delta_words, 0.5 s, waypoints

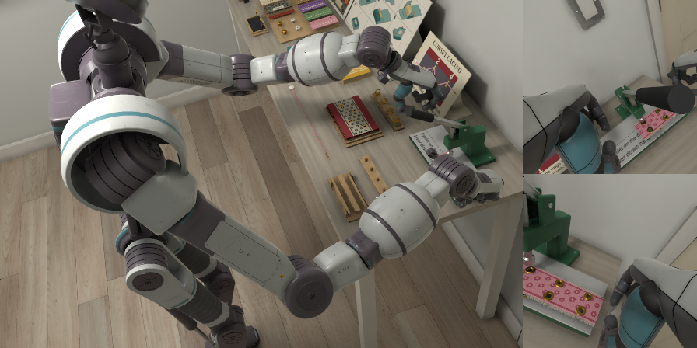R 375 1266 993, -4 99 16, 97 0 24, 7, tips 24 38 133, 26 78 136, 9 54 93. L 261 1126 1231, -1 100 -8, -100 -1 -9, 8, tips 24 -38 133, 26 -79 135, 9 -54 93. Base. Camera 1293, -12 72 68, 99 17 0

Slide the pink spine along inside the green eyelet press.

R left 8 down 12 away 24 cw 1 open 1t500500500i500500500m499500500 L right 54 down 107 away 2 tipnear 4 cw 9 tipright 1 open 1t500501500i500501500m500500500 B499500500
